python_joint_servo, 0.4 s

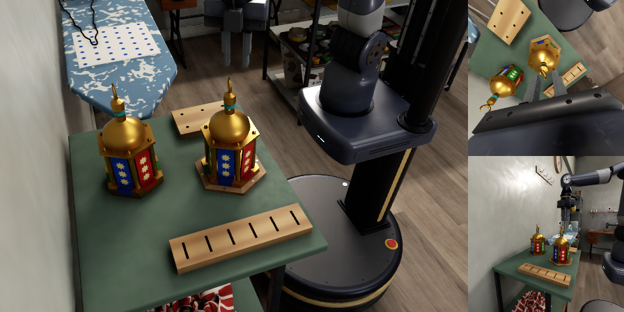R joints -16 13 81 0 86 -44, 429 109 299, -1 0 -100, -87 50 1, 26. Torso joints 480. Base. Camera 671 752 683, -25 -68 -68, -94 34 0
arm.servo_j([-0.282, 0.226, 1.417, 0.005, 1.503, -0.769])
arm.gripper.move(0.026)
torso.move(0.480)
base.move(0.000, 0.000, 0.000)

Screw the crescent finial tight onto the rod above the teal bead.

arm.servo_j([-0.279, 0.293, 1.455, 0.005, 1.393, -1.073])
